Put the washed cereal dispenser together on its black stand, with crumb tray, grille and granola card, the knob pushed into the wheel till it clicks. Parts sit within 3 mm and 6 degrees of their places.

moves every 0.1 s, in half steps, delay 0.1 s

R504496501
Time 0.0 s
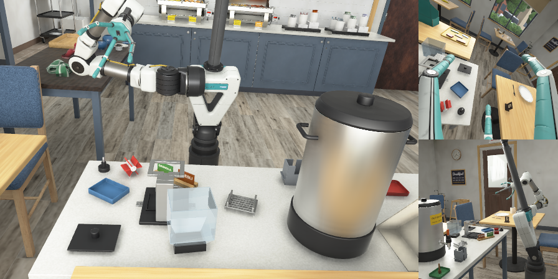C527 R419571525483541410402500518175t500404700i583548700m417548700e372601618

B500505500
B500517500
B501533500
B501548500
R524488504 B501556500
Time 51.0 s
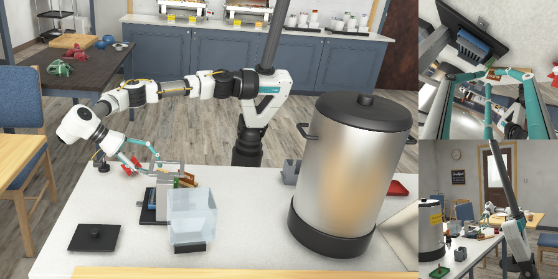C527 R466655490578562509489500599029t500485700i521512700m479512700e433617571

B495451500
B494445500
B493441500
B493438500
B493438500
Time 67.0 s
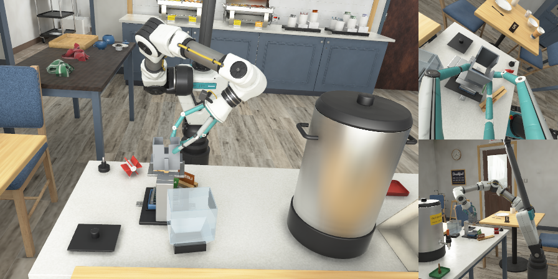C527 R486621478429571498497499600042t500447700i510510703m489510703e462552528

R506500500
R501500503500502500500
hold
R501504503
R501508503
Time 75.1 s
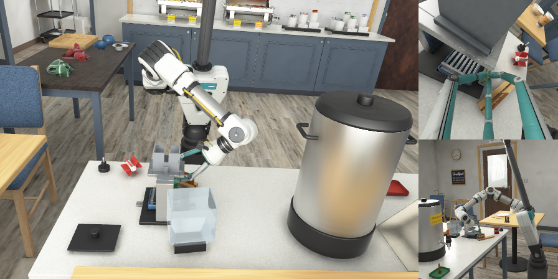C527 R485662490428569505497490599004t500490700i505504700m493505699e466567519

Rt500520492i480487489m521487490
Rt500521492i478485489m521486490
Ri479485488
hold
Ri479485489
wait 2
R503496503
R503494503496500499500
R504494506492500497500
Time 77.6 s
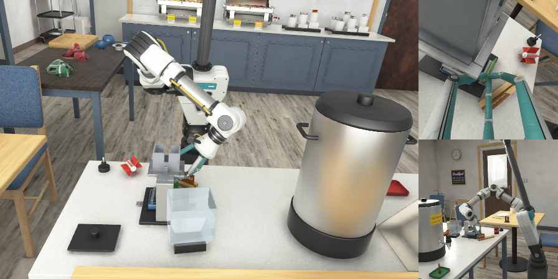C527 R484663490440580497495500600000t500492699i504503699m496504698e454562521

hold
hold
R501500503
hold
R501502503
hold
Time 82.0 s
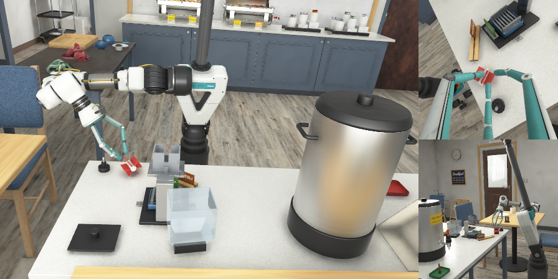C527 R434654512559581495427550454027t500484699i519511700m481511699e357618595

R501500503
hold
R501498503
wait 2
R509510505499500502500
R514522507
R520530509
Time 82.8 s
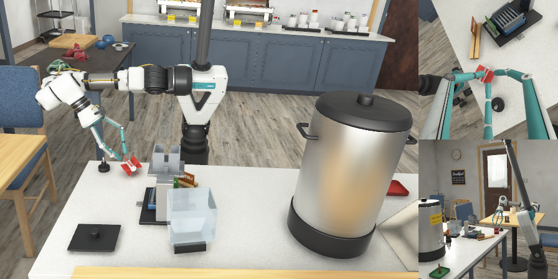C527 R433655513558581496427550453027t500484699i519511700m481511699e357617595

R518530508
R518528508
R516526508
R513516506
hold
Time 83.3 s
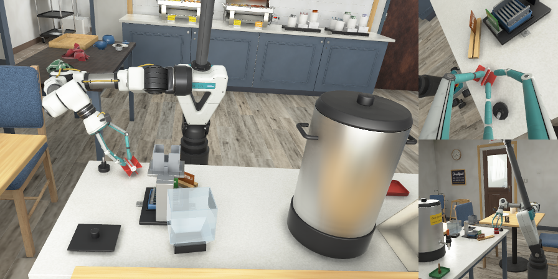C527 R437662514558582496427550453027t500484699i519511700m481511699e357618596

hold
hold
Rt500502500i498498500m502499500
Rt500504500i496497500m504498500
Rt500504500i496497500m504498500
Rt500504500i495497500m504498500
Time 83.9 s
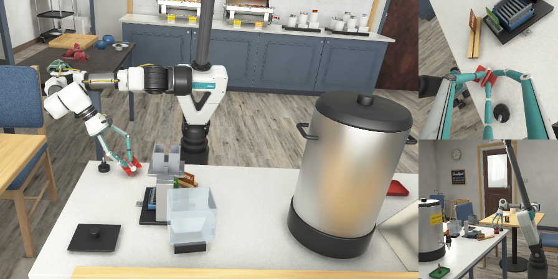C527 R438663514558582496427550453021t500487699i516509700m484510699e357618596

Rt500504500i495497500m504498500
Rt500505500i495498500m504498500
Rt500505500i495497500m504498500
Rt500499500i495497500m504498500
Ri495496499m504497500
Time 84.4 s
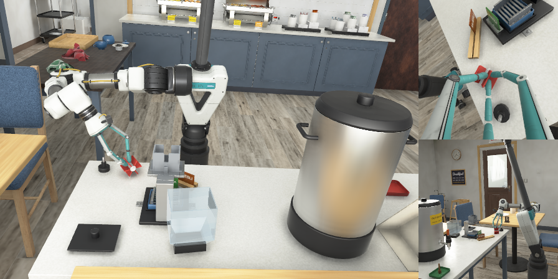C527 R438663514558582496427550453008t500492700i510506700m489507699e357618596

Ri494496499m504497500
Ri495496499m504497500
Ri496497500m504497500
Ri500499500m504497500
Rt500509497i490494496m509495496
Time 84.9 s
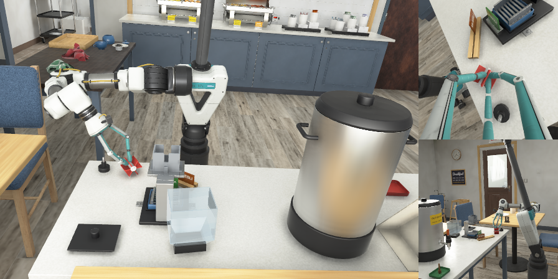C527 R438663514558582496427550453003t500489700i505503700m494504700e357618596

Rt500517493i480488489m519489490
R501494503t500523490i472484484m527484485
R504474501
R506448500499502502500
R524418487494508504500
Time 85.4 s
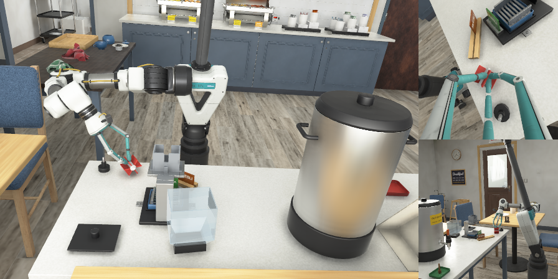C527 R438661514558582496427550453000t500492698i503503699m496503699e357618596

R541398474490516509500
R559388463487522513500
R568384458486526516500
R570384457486526516500
R571384455488526517500
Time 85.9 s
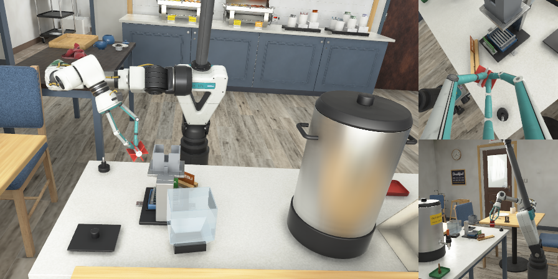C527 R447640506549585483417540460000t500492698i503503699m496503699e358610585

R571384455490526518500
R573384453492526518500e553388408
R574384451493526519500e566376413
R573388449495526520500e579372419
R575404435498526518500e594382418
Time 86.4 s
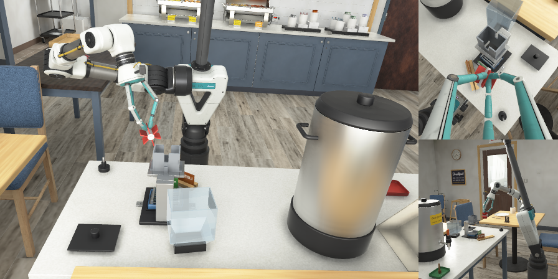C527 R461615495532590470406525475000t500492698i503503699m496503699e368588563

R577426419500526519500
R575454405500524517500
R567476403501520515500
R548500428501514511500
R528516457500510506500
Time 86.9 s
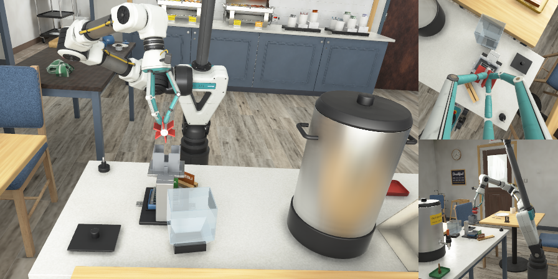C527 R475603476515593467401513493000t500492698i503503699m496503699e391566545

R512518483
R504510495
R504504499
R502500501498500499500
hold
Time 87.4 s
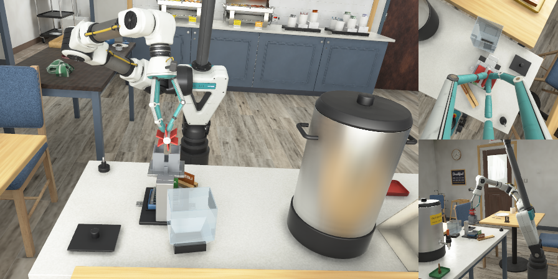C527 R477607471512593467401511496000t500492698i503503699m496503699e397564541

hold
R503496503
R503496503
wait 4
R506504506493502508500
R509512510486504516500e509482505
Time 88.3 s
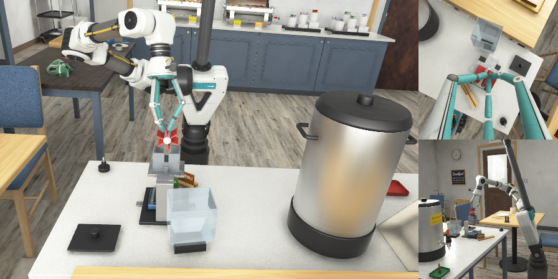C527 R477607471512593466401511496000t500492698i503503699m496503699e396565541

R514516513480504523500
R512516515478504522500
R509516511484504516500
R504516506
R502512505
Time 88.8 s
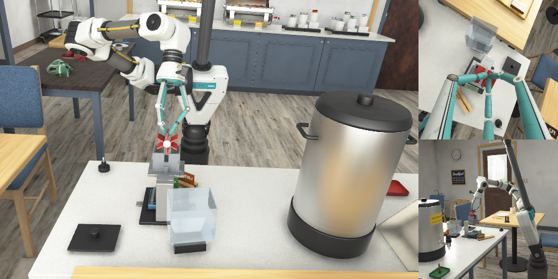C527 R478610472498589454400497498000t500492698i503503699m496503699e399560542

R500508506
R501502511
R501498511502500501500
R501498504508500501500
R502498494516500501500
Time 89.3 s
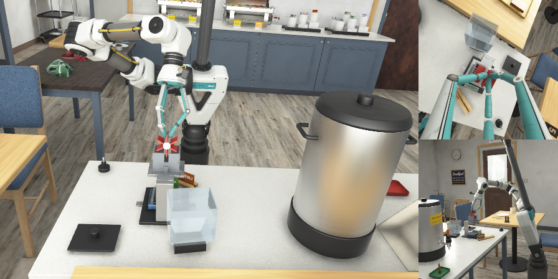C527 R478612473498589454400497499000t500492698i503503699m496503699e399560542

R504500489523500502500
R503504484525500500500
R504506489
R502508494508500501500
R501506498
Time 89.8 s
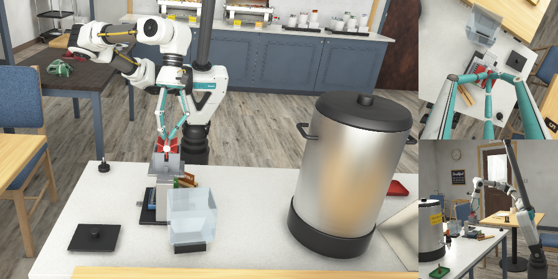C527 R478614471498595468400497498000t500492698i503503699m496503699e404561538

R502502501
R502500501
hold
hold
hold
R501504503501498496500
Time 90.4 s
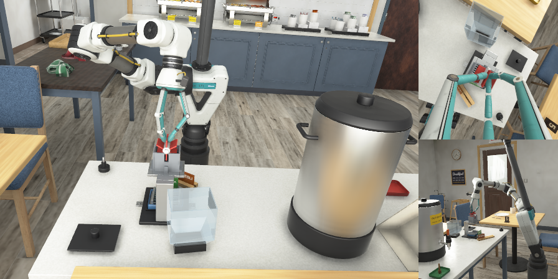C527 R478615471497595468400496498000t500492698i503503699m496503699e404561537

R499512502500498494500
R496522501499498489500
R493528502500498487500
R495530502501500485500
R495528502500500487500e472524507
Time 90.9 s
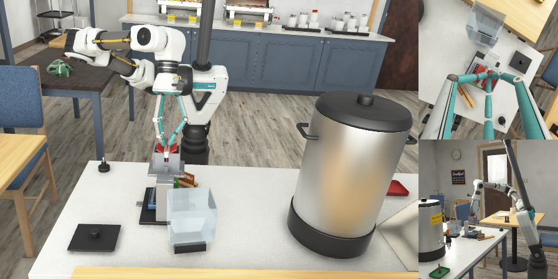C527 R478619471503595468400502497000t500492698i503503699m496503699e400565537

R499520504501500492500e479518505
R501510504
R503502503501500498500
hold
hold
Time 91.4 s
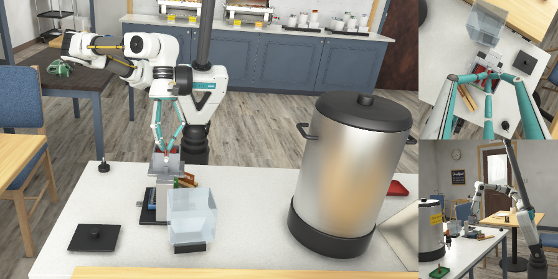C527 R478622471508595469400507497000t500492698i503503699m496503699e396568538

Rt500494500i504501499m494503500
Rt500493500i507503500m493503500
Rt500494499i507503500m493504500
R501498503t500496500i508504501m494503501
Rt500499501
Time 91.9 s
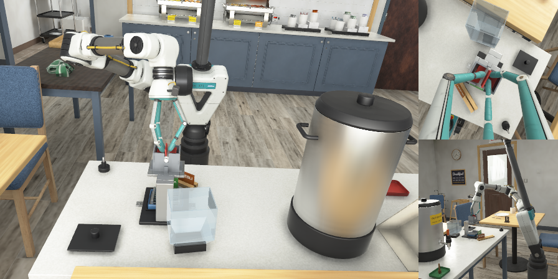C527 R478623471508595469400508497013t500485698i510506699m489506699e396568538

hold
Rt500501501
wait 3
R499480504
R495464507
R495450509
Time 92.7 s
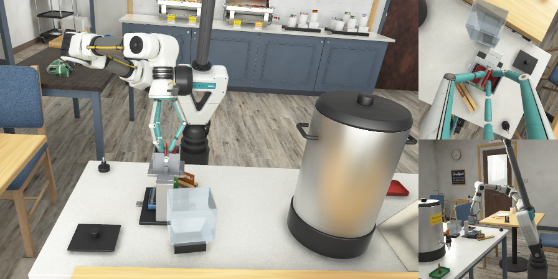C527 R477622471508595469400508497018t500485699i514508699m487507700e396568538

R495450509
R498464506
hold
R501494503
hold
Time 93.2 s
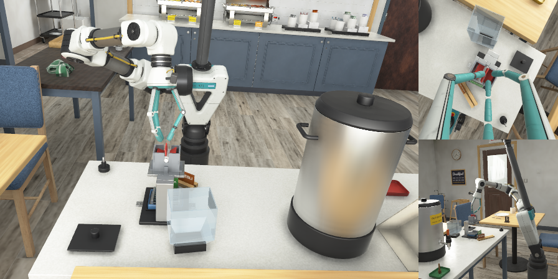C527 R476614472508595469400508497018t500485699i514508699m487507700e396566540

hold
B500499500
B499492500
B498480500
B496465500
B495452500
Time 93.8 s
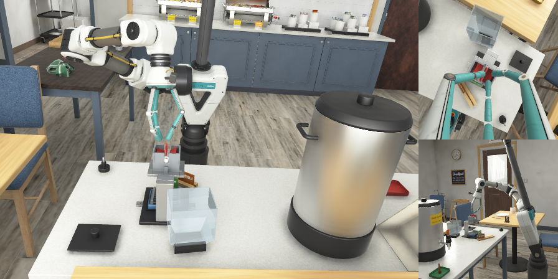C527 R474614472508595469400507497018t500485699i514508699m487507700e393566540

B494443500
B494438500
B494438500
B494442500
B494449500
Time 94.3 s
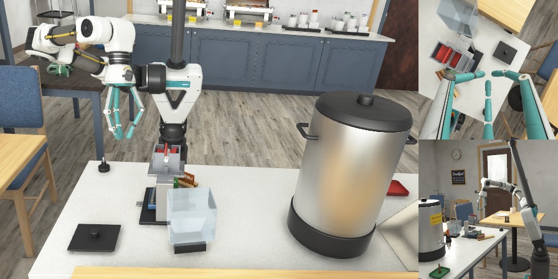C527 R443614470508595469400508497018t500485699i514508699m487507700e363566539

B495459500
B497472500
B499487500
hold
hold
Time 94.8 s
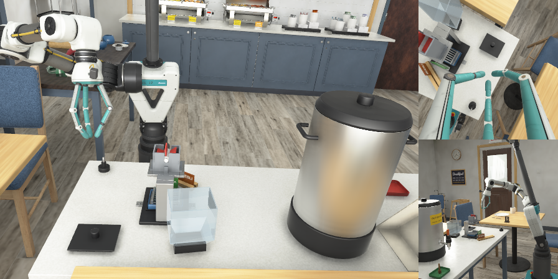C527 R424614470509595469400508497018t500485699i514508699m487507700e346565537

hold
hold
hold
hold
hold
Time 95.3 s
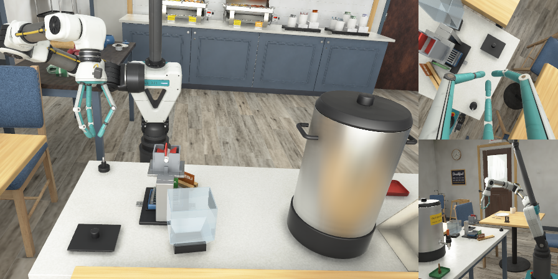C527 R426614470508595469400507497018t500485699i514508699m487507700e346566537

hold
hold
R497510516496486499500
R490526528494470500500
R482546547488450498500
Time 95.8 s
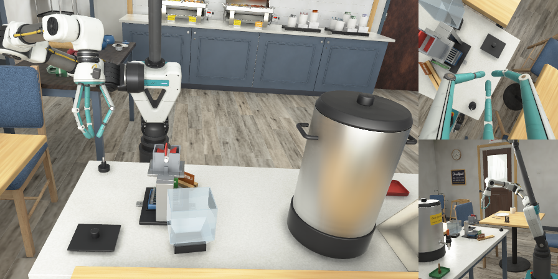C527 R425615471510594468401508493018t500485699i514508699m487507700e345566538

R477558560486436497500
R475568567485426495500i499500500
R471572571485422495500e401596572
R471574571484420492500
R473572571484420490500
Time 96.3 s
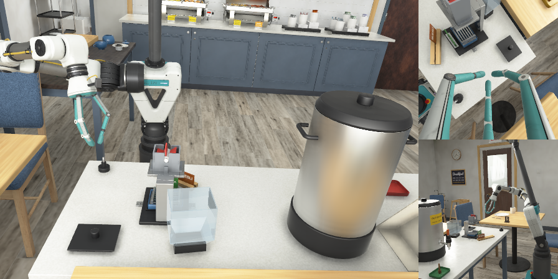C527 R421629483529590467417507445017t500485699i513508699m487507700e327582548

R474574569487420489500
R475574567487420487500
R473576567488420485500
R473574567488420485500
R474574563491420484500
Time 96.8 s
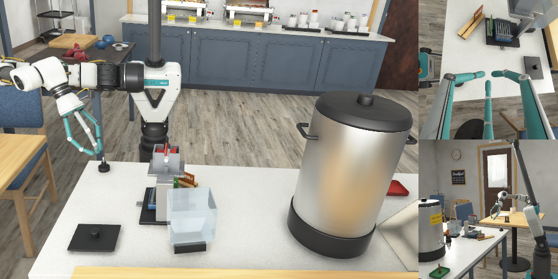C527 R416645499552583483463504407017t500485699i513508699m487507700e313602566

R477570560493424485500
R482560551494434485500
R486544540496450488500
R493526525496470492500
R498510512499486497500
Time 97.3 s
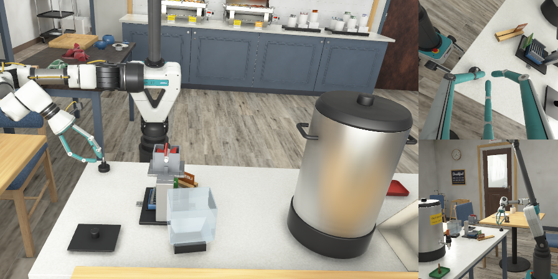C527 R412658512564577507511500401017t500485699i513508699m487507700e309609575

hold
hold
hold
Rt500491501i495496500m506497500
Rt500486503
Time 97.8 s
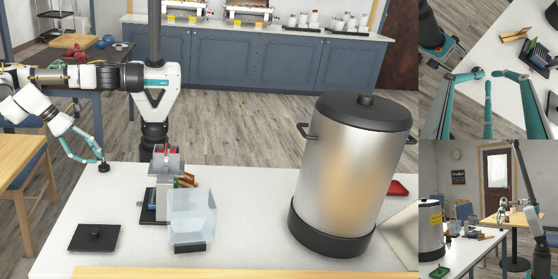C527 R412659513564576509515500401017t500484699i513508699m487507700e309610575

Rt500486503
Rt500487501
Rt500490500i499500500
Rt500491500
Rt500490499
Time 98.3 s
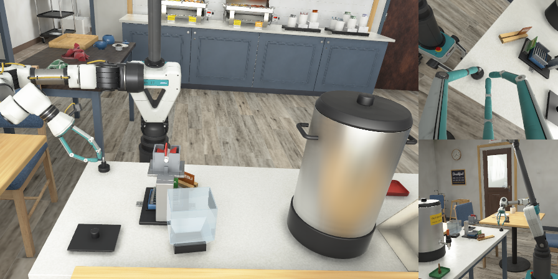C527 R412659513564577509515500401024t500462702i508504699m493504700e309610574

Rt500491499
Rt500491499
Rt500490499
Rt500490499
Rt500491499
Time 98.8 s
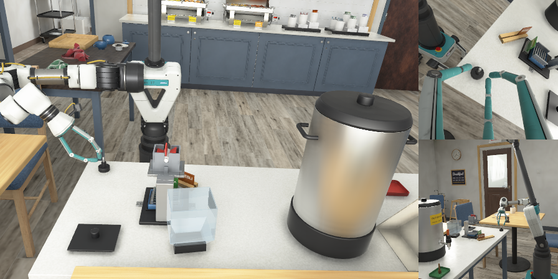C527 R412659513564577509515500401034t500446701i507504699m493504700e309610574

Rt500495499
R501500503
R503508503
R505520504
R508530503
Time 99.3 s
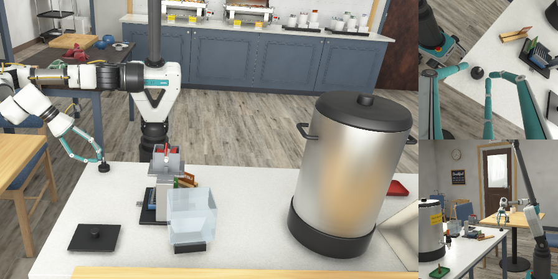C527 R412660513564577509515500401039t500439699i507504699m493504700e309610574

R509538503
R511540504
R513542505
R513540505
R511538504
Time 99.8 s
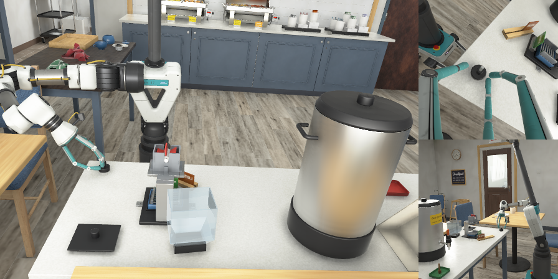C527 R414669513564577510515500401039t500439699i507504699m493504700e309611574

R508526503
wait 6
R501496503
hold
hold
Rt500522500i498499500m502499500
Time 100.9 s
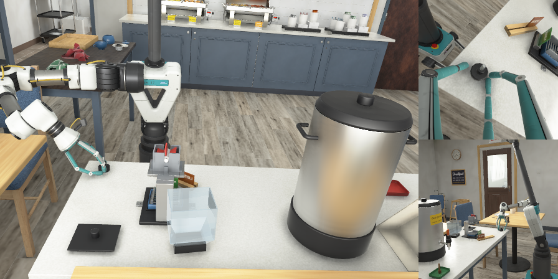C527 R415673513564577509515500401039t500439699i507504699m493504700e310611573

hold
Rt500516500
Rt500516499i498496500m501497499
Rt500522498i497493499m502494499
Rt500524497i496489498m502490498
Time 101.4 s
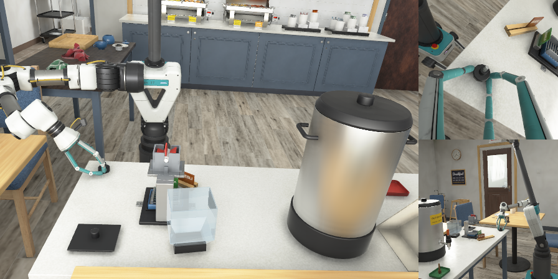C527 R415673513564577509515500401029t500456700i507507700m494507700e310611573

Rt500525496i494484496m503486497
Rt500524495i493479493m504481495
Ri492476491m505478493
hold
hold
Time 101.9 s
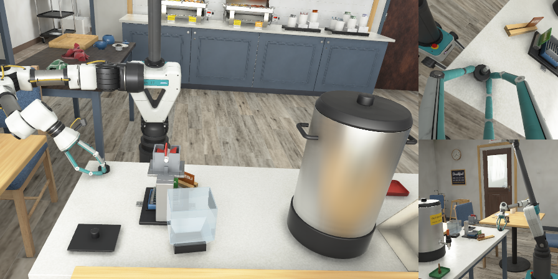C527 R415673513564577509514500401027t500456700i506505700m493505700e310611573

hold
R504482501497500508500
R507468498496500518500e506480477
R515464494493500538500
R521472495492500559500
R523482495490500573500
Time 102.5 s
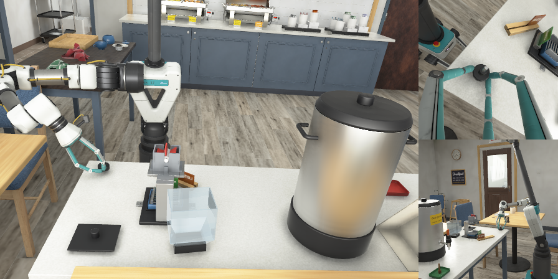C527 R415670513556582508515500401027t500455700i506504699m493504700e311609569

R522488497487500580500
R521490501486500582500e612402359
R520492503486500582500e637398361
R520496503486500582500e660402369
R520498505486500582500e679416380
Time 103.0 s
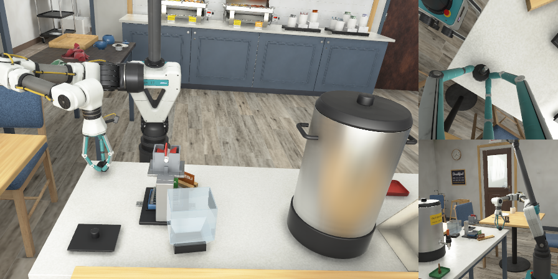C527 R416669511503600501515500401027t500455700i506504699m493504700e331590539

R521500507486500582500e698432393
R521500514487500580500e708450411
R523500520486500578500e718458433
R523504525488500572500e712470455
R517514523489500556500e672490473
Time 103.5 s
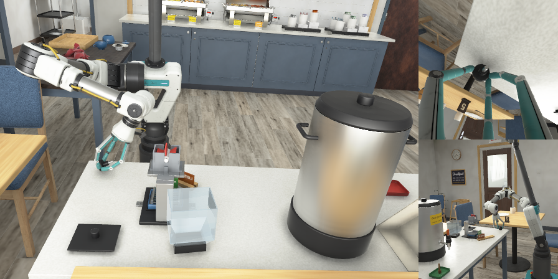C527 R416668512445583492514500401027t500455700i506504699m493504700e374575517

R511524517493500538500
R503520510
R500510506
hold
hold
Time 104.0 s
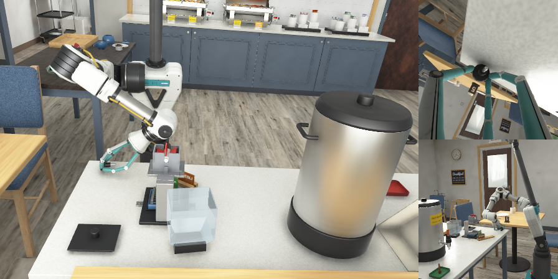C527 R417670515424564489514500401027t500455700i506504699m493504700e399574512

Rt500474499i500500501m499500500
hold
Rt500474498i500502500m500503500
Rt500485499i501502500
Rt500498500i502500500
